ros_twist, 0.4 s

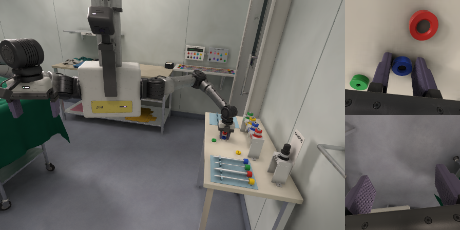R 485 -182 1184, 0 0 -100, 0 -100 0, 94. L 102 682 815, 0 0 -100, 34 94 0, 34. Base. Camera 1099 101 1464, -88 20 -43, 19 98 7

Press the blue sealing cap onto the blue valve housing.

right_twist: {linear: {x: 0.000, y: 0.000, z: 0.000}, angular: {x: 0.00, y: 0.00, z: 0.00}}
right_gripper: {position: 0.094}
left_twist: {linear: {x: 0.000, y: 0.000, z: 0.000}, angular: {x: 0.00, y: 0.00, z: 0.00}}
left_gripper: {position: 0.000}
cmd_vel: {linear: {x: 0.000, y: 0.000}, angular: {z: 0.000}}
